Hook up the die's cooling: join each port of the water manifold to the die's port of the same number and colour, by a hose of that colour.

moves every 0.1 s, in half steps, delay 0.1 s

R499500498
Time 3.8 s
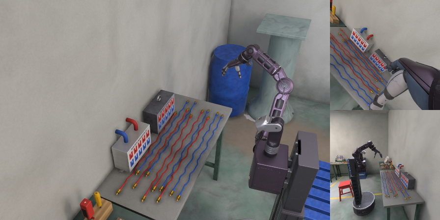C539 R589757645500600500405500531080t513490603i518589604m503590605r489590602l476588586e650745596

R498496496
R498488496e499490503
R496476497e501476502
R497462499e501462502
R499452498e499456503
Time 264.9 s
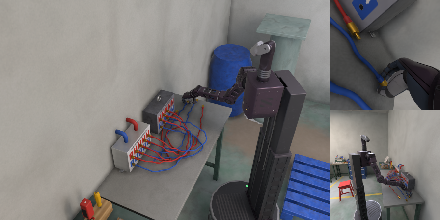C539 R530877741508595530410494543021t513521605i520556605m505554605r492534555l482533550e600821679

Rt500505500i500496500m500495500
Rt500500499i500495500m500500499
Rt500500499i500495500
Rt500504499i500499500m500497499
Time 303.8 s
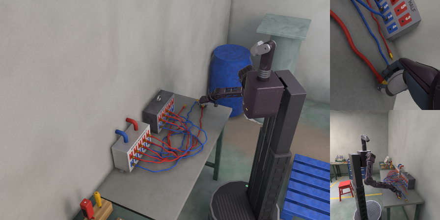C539 R560877726499595532402493516012t513525605i520550606m506551606r492533552l483534547e640812685

hold
Rr500500498l500500498
R500498497
R499480501499496499500
R495458506499492499500r500501499l500501499
R488446510501480499500t501518494i498491497m498490496
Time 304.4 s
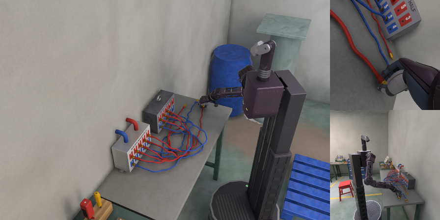C539 R560876726499595532401494516012t513525605i520549606m506551606r492533549l482534544e641811685

R481448509500468497500t501515495i498492497m498491496r500501499l500501499
R473454505500462497500t501517494l500501499
R466456501497460497500t501520493i498490496m500490495r499501499
R462460495497460497500t501522492i498489495m500489495
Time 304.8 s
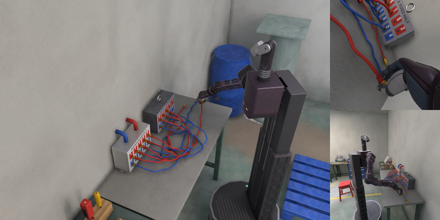C539 R557866728495595531400495497012t513525605i520550606m505551606r492534548l482535543e640798699

R457464488498460496500r500501499
R451468477500460497500r500501499e413400562
R446472470500460497500i498490496e411424543
R445476460500462497500e436470520
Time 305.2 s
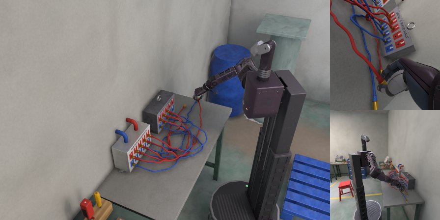C539 R547858725487595527406497467012t512525605i520549605m505551605r492536547l482535543e624774715

R443476450498462496500e455504505
R442478439497460497500e464522497
R439480433497460497500
R439484430497460497500
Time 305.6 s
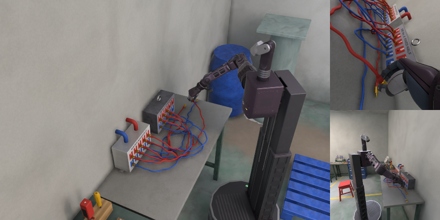C539 R537855717484596524416499446012t512525605i520549605m505551605r492536547l482535543e617774716

R439486428497460497500
R443490426499460499500
R446492426500460497500
R450494430500460497500
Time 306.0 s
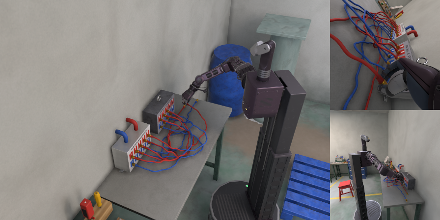C539 R524853702479596517436500424012t511525605i520549605m505551605r492536547l482535543e605782713

R449494437497460497500
R450496451497464497500
R448498465499470499500
R447498490500482500500
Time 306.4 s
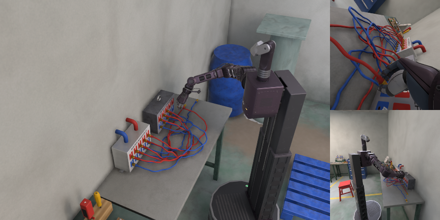C539 R516852692478597511455500411012t511525604i520549605m505551605r492536547l482535543e596790709

R451498506
R468496511
hold
hold
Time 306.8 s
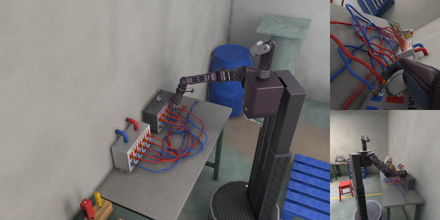C539 R506852692477597509463500407012t511525604i520549605m505551605r492536547l482535543e586794703

hold
hold
hold
R503498497t504522492
hold
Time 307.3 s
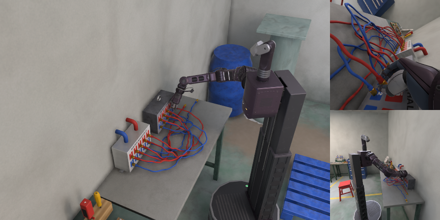C539 R506852692477597509462500407012t511525604i520549605m505551605r492536547l482535543e586794703

hold
R501498499
hold
hold
R492496503
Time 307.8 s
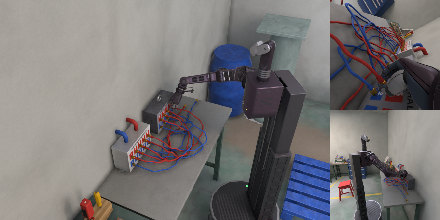C539 R507852692477597509462500407012t512525605i520549605m505551605r492536547l482535543e587794703

R483494506
R482496505501500501500
R485500502503502506500
R492504500508506515500
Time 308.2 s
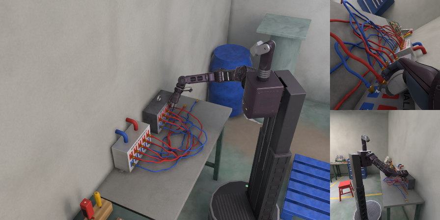C539 R504851693477597510462500407012t512525605i520549605m505551605r492536547l482535543e584794702

R494504500511510524500
R499502499509508519500t502520493i498491497m499490496
R499500499505504510500t502516495i498493498m499492497
Rt502518494i498492497m499490496
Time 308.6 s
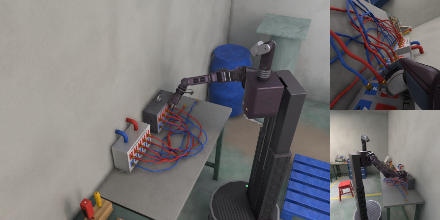C539 R503852693466593516458500409012t512525605i521549605m505551606r492536547l482535543e588795703

R497498500t502520493i498490496m500489495
Rt503522492i498489496m500488495
R499498501502500504500t504531486i497485494m499484492r500500501
R499498501508500515500t507544472i495477488m498476486
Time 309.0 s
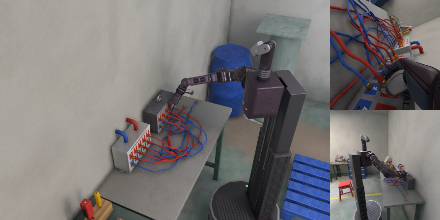C539 R502852693466592517458500409012t513525605i521549605m505551606r492536547l482535543e589795703

R497498503512498525500t508547465i493475485m499474482
R497498506515498530500t508547465i493473485m500473482
R496496507515498530500r500501499
R495496509517500532500
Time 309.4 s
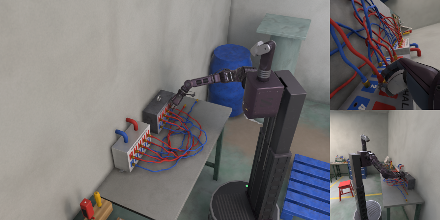C539 R502852694452585523459501409010t513527604i521549605m505551606r492536548l482535543e593796704

R495496509515500528500t508546466i493473484m498472481
R491494513509500519500
R484494518
R478494524
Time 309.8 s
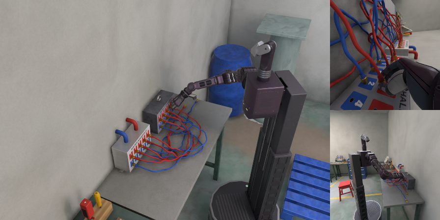C539 R502852694440575527460502408010t513528604i522550606m505551606r492537547l482535543e598798704

R474494528
R472494531
R470494532
hold
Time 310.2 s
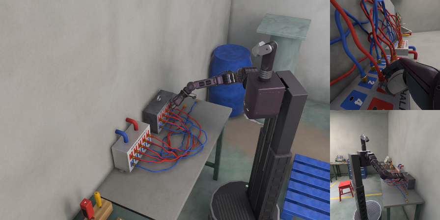C539 R501852695440576526461501408010t514530603i523552606m505553606r492537547l482535543e597799703

R470496530
hold
hold
hold
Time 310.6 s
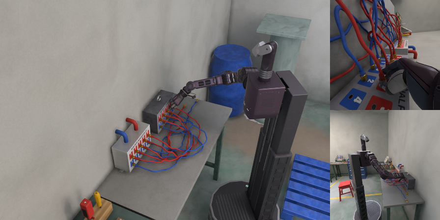C539 R501852696440575526461501408009t513532603i523553606m505555607r492537547l482535543e596799702

R491498510t506538474i492474488m498472485
R501498499t502518492i496488496m499487495
R503498497t500499500i500501500m500501500
R507496498t501498500i500503500m500503500e509486511
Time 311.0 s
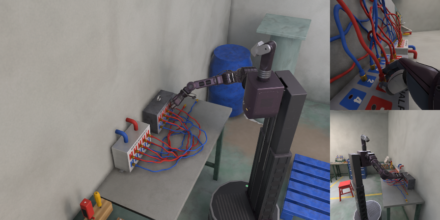C539 R501852696439574528460502408010t512531603i523553606m505556607r492537547l482535543e598799703

R523484502500504500500t501496500i500505500m500504500
R540472504499508499500t500486501i500510499m500509498r500498502l500498502
R547474511496520499500i497508498m500508497r500499503l500499502
R546482518490530499500i496503498m500503498r500498505l500498505
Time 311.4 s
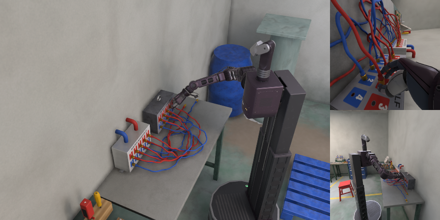C539 R506849697440575530456501410029t513522604i524564606m505564606r492535548l482534544e602794707

R542490522486538498500i496500499m500498500r500500504l500500503e544482514
R542496525486540498500i498498500m500496500r500500502l500500502
R542500531487542496500r500500502l501500501
R546502539489542498500i500498501l500500501
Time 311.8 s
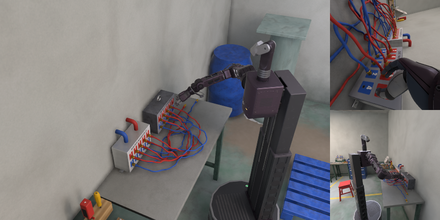C539 R514847702450578537436495424035t513516604i520564605m505563605r492535552l481534547e611790710

R547506546489542498500r500500502l500500501
R547510549487542499500l500500501
R547514552486542498500i500499500r500500501
R547516552487540496500l501500501
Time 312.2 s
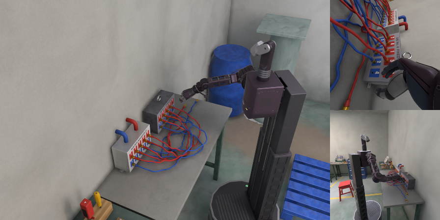C539 R524849711462582542417489445034t513516604i520563606m505562605r492535554l482533549e622798704

R546518553487540496500r500499501
R545518555489542498500
R543520553489542498500l500499501
R542522552489540498500
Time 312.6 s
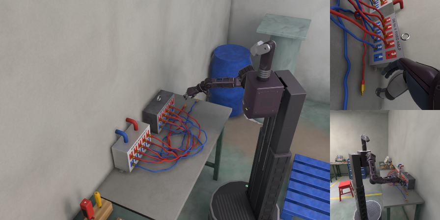C539 R534852723475587543405487471033t513516604i520562606m505562605r492534555l482533550e629804698

R539524552489540498500
R538526551489542498500
R533526547487542496500
R530526544487540496500
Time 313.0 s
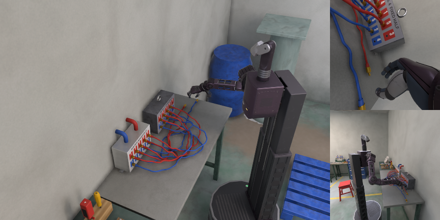C539 R542857733488591540401487500033t513516604i520562606m505562605r492534556l482532550e631810692

R527526541489540498500
R526528537489540498500
R520526532489540498500
R514526526489540498500
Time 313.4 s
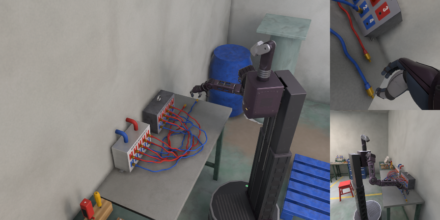C539 R548863741500594533404490527033t513516604i520562606m505562605r492534556l482532550e628814688

R508524518491532498500
R505522513494522497500
R503512506497512497500
hold
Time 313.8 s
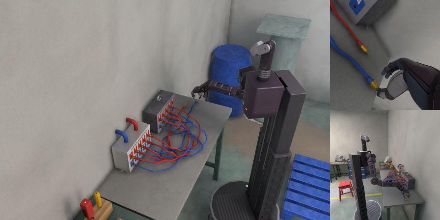C539 R550868745507596527411494546033t513516604i520562606m505562605r492534556l482532550e622818684

hold
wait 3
R497500497
hold
hold
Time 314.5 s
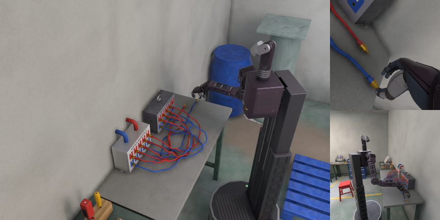C539 R550868745508596527412495547033t513516604i520562606m505562605r492534556l482532550e621818684

hold
R494510492503502500500
R489524485507504498500
R491536486507504498500
R497536497
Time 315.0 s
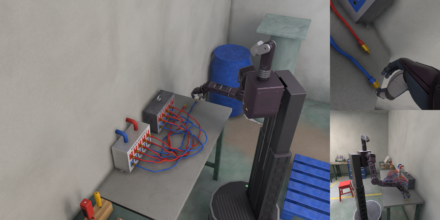C539 R549870744509596528413494548033t513516604i520562606m505562605r492534556l482532550e619820682

R502530504
R502520504
R501510501
hold
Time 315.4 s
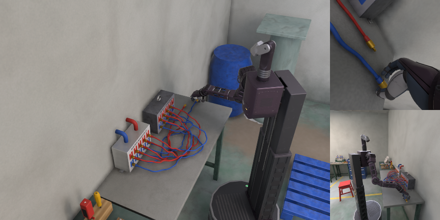C539 R549876744510595530413494549033t513516604i520562606m505562605r492534556l482532550e617821681

hold
Rt500504501i500494500m500495501
hold
Rt500504500i500494500m500495500
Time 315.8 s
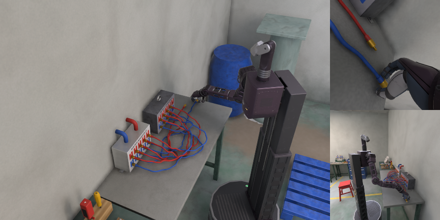C539 R549877744510595530413494549029t513518605i520559606m505560606r492534556l482532550e617821681

R500500500t500505500i500494500m500494500
Rt500505500i500494500m500494500
R499500499t500505500i500494500m500494500
Rt500505500i500493500m500494500
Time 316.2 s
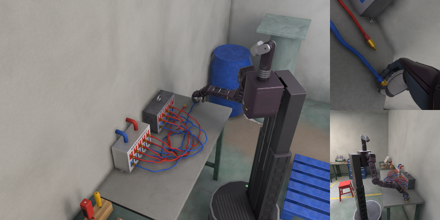C539 R549877744510595530413493549017t513523605i520553606m505553606r492534556l482532550e617821681

Rt500501499i500493499m500499499
Rt500506498i500496498m500496498
Rt501515496i499493497m500493497r500500498l500500498
Rt502522493i498491496m499490496l501500498
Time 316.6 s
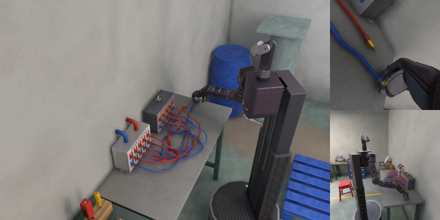C539 R549877744509595530413493549014t512523604i520550606m505551606r492534555l482532550e617821681

Rt503522492i498490496m499489495r500500497l501500498
Rt502522492i497489496m499488494l501501498
Rr500500498l501500498
Ri498488496r500500498l500500498
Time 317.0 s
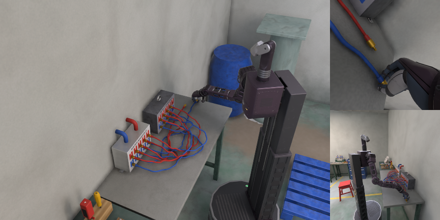C539 R549877744509595530413493549012t513526604i520550606m505551606r492534552l483533547e617821681

Rr500500498l500500498
Rt502519493i499489496m500490495r500500498l500500498
Rt502521492i498489496m500489495r500500498
R501490499501498499500r500501498l500501498
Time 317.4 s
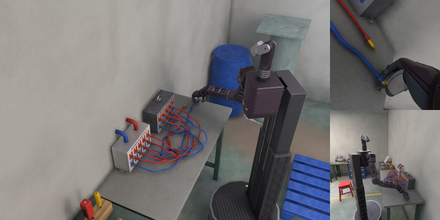C539 R549877744509595530413493549012t513525604i521549606m504551605r492533550l482533545e617821681

R504470501501494499500
R504456501501484499500t502518494i497490496m500490496
R501456501500472500500t501515495i498492497m500491496r499501499l500501499
R499466499500464500500e530462547
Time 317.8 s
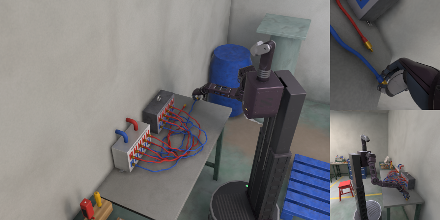C539 R549871745508595531410494542012t513525604i520549606m505551606r492534548l482534543e620819683

R494472497501460499500t502517495i498491497e523458549
R488478492501458499500t502520493i498490496m500490495r500501499
R485482489500458497500t502522492i498489496m500489495
R484488482499458499500t502519494i498490496m500491496
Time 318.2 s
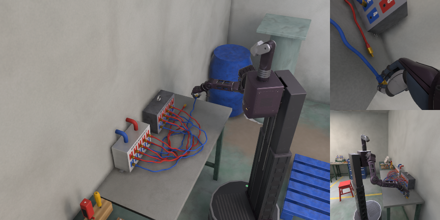C539 R548866744500594533402495517012t513525604i520549606m505551605r491535547l482535543e625811692

R481490477499458499500t502517495i498492497
R478492471500460500500t501516495m499492497
R474494466501460499500
R471498457501458499500t502516495
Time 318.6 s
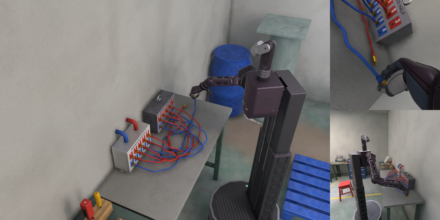C539 R543865739491594532401496485012t512525605i520549606m505551606r492536547l482535543e625802701

R470500453500458497500
R467500448499458499500
R465502443499458499500
R466504439501458499500
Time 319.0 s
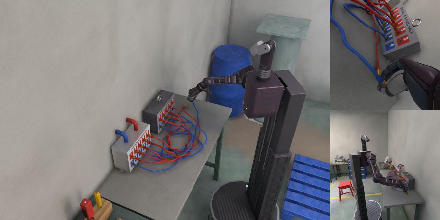C539 R538865731485595529408497461012t513525605i520549606m505551606r492536547l482535543e622800703

R465504435501458499500
R465504435500460497500
R463504434499458499500t502518494i498491497m499491496
R465506435499458499500t503520493i498490496m499490495
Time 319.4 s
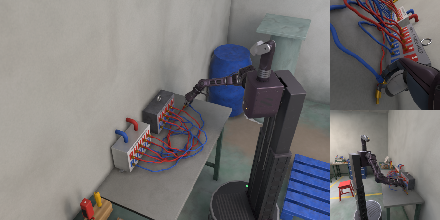C539 R531866719479595524422499437012t512525605i520549606m505551606r492536547l482535543e616802702

R466506436499458499500t503522492i497489496m499489495
R468504441501460499500m500489495
R469502448501460499500
R470502456501462499500
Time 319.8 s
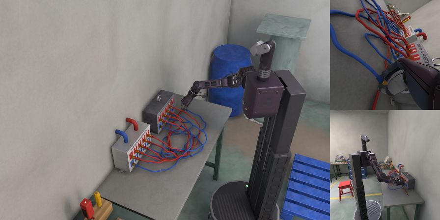C539 R524868707473595518443499418012t512525604i519549606m505551605r492536547l482535543e607804700

R465502465500464497500
R458500481499474499500
R452498502500486500500
R459498512
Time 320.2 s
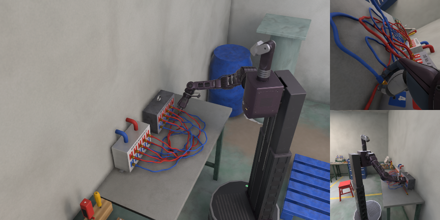C539 R516868702471595511462499408012t512525604i519549606m505551605r492536547l482535543e595805697

R478498509
hold
Rt504519493i499491496m499491496
Rt504516495i499492497m499492497
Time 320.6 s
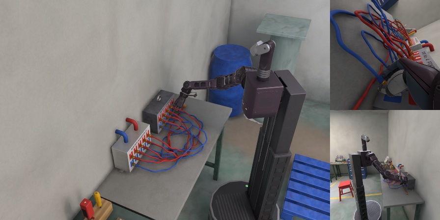C539 R512868703471595512463500407012t512525604i519549606m505551605r492536547l482535543e588804695

Rt503516495
hold
hold
R503498497
hold
